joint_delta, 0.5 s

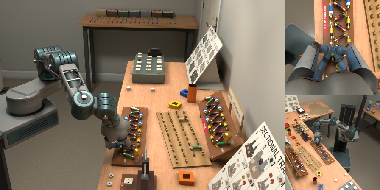R joints -9 123 68 52 -72 67 50, 228 -393 46, 49 18 -85, -6 -97 -24, 8, tips 0 -10 152, 7 0 151, 0 17 156, -18 0 156. Torso joints 581. Base. Camera -587 -1161 794, 70 57 -44, 64 -77 1

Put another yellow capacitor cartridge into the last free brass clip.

R501498498520536496458492t500513492i479500485m499468479r533499477 T499 B500500500
